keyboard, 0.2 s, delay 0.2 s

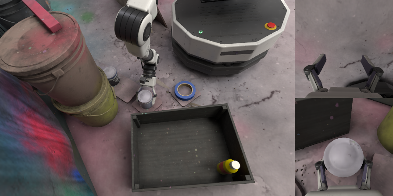R -94 743 385, -21 64 -74, -96 0 27, 70. L 583 646 233, 0 100 0, -100 0 2, 96. Camera 793, -10 87 47, 99 11 0

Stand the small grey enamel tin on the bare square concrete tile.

R> w1 z26
